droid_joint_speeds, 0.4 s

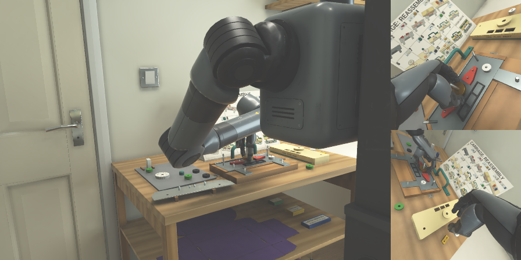R joints 31 122 -52 119 135 -29 -39, 455 -438 155, 0 -1 -100, 85 53 0, 27, tips 17 25 124, 25 68 125, 6 69 125, -13 40 67. L joints 43 14 -65 98 14 -77 56, 513 -137 51, 1 0 -100, -91 42 -1, 33, tips 17 -19 123, 26 -70 124, 6 -68 124, -14 -42 56. Torso joints 677. Base. Camera -366 546 356, 87 -46 -18, -47 -88 -4

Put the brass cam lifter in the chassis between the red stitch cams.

[0.00, 0.00, 0.00, 0.00, 0.00, 0.00, 0.00, 0.72, 0.000, 0.000, 0.000, 0.000, 0.000, 0.000, 0.000, 0.000, 0.000, 0.000, 0.000, 0.000, 0.00, -0.01, 0.00, -0.01, 0.00, 0.01, 0.00, 0.68, -0.002, 0.024, 0.004, 0.000, -0.010, 0.001, 0.000, -0.010, 0.004, 0.000, 0.000, 0.000, 0.000, 0.000, 0.000, 0.000]
